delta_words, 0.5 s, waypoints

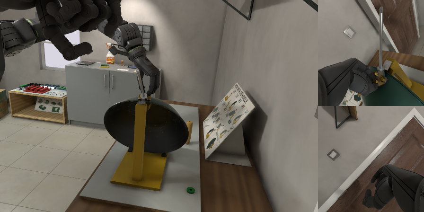R -61 29 265, 63 77 -10, 76 -64 -11, 11, tips 14 23 91, 14 56 92, 5 36 62, -8 34 55, -17 33 50. L -25 221 759, 0 100 0, -86 0 51, 7, tips 12 -28 104, 18 -50 105, 3 -46 105, -11 -43 102, -23 -46 92. Base. Camera 538, 3 33 94, 100 -8 0

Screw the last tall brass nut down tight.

R right 0 tipaway 0 open 1t500500500i501499500m500500500r500500500l500500499 L up 2 ccw 26 tipleft 1 open 5t500501500i500498500m500495500r500491500l500494500 B500500501
